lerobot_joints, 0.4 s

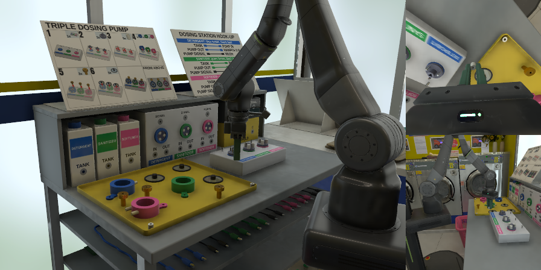R joints 21 37 99 0 43 -41, 441 -215 81, 0 0 -100, -34 94 0, 12. Torso joints 468. Base. Camera 93 826 418, 40 -88 -24, -91 -42 1
{"j1.pos": 20.9, "j2.pos": 37.3, "j3.pos": 99.4, "j4.pos": 0.3, "j5.pos": 43.2, "j6.pos": -41.2, "grip.pos": 11, "t1.pos": 468.2, "forward.pos": 0.0, "left.pos": 0.0, "turn_left.pos": 0.0}

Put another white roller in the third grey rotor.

{"j1.pos": 25.2, "j2.pos": 39.5, "j3.pos": 89.0, "j4.pos": 0.0, "j5.pos": 51.2, "j6.pos": -27.5, "grip.pos": 0, "t1.pos": 468.2, "forward.pos": -0.1, "left.pos": -0.1, "turn_left.pos": 0.0}
